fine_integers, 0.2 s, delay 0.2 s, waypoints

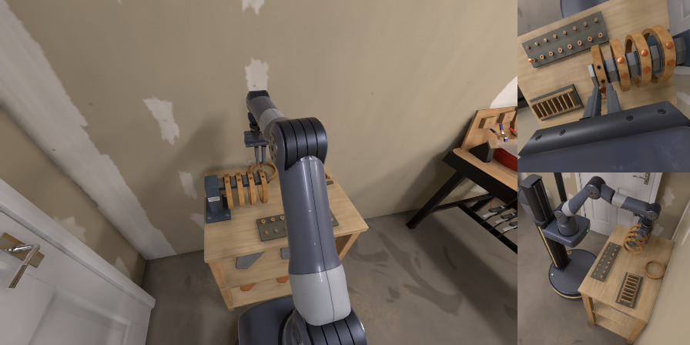R 604 32 224, -21 -1 -98, -3 100 0, 12. Base. Head -10 43. Camera 24 140 711, 72 -12 -68, -17 -99 0
60381,3240,22402,498,-29324,63,1210,0,0,0,-1694,7490

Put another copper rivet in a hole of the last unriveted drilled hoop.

59888,3324,20902,497,-29323,64,0,-35,-39,2,-1748,7483
